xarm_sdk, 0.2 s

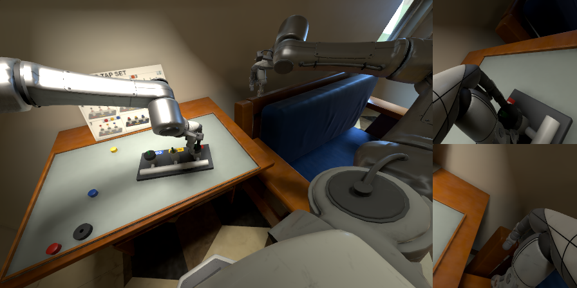R 570 -482 228, 0 0 -100, 97 -26 0, 29, tips 14 20 134, 17 82 135, 7 47 80, -11 43 71. L 520 -168 87, 0 0 -100, -71 71 0, 24, tips 14 -22 134, 16 -77 135, 7 -47 73, -11 -43 65. Base. Camera 127 -42 503, 62 -35 -70, -49 -87 0
right.set_servo_cartesian([569.7, -481.5, 228.2, 179.9, 0.0, 74.8])
right.set_gripper_position(234)
right.move_thumb(13.5, 19.6, 133.7)
right.move_index(16.6, 81.9, 135.1)
right.move_middle(7.2, 46.7, 79.7)
right.move_ring(-10.6, 43.4, 71.2)
left.set_servo_cartesian([520.0, -168.2, 87.0, 179.9, 0.3, -135.1])
left.set_gripper_position(196)
left.move_thumb(13.9, -21.9, 134.2)
left.move_index(16.3, -77.2, 135.0)
left.move_middle(7.3, -46.8, 73.4)
left.move_ring(-10.6, -43.4, 65.3)
base.move(0.0, 0.0, 0.0)

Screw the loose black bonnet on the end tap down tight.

right.set_servo_cartesian([569.1, -482.3, 228.1, 179.8, 0.0, 74.8])
right.move_thumb(13.7, 18.8, 133.9)
right.move_index(16.7, 82.0, 135.1)
right.move_middle(7.2, 46.7, 79.8)
right.move_ring(-10.6, 43.7, 70.6)
left.set_servo_cartesian([520.7, -168.7, 87.1, 179.7, 0.0, -125.0])
left.set_gripper_position(202)
left.move_thumb(14.0, -21.8, 134.0)
left.move_index(16.9, -77.8, 135.1)
left.move_middle(7.3, -46.8, 73.7)
left.move_ring(-10.7, -43.4, 65.6)
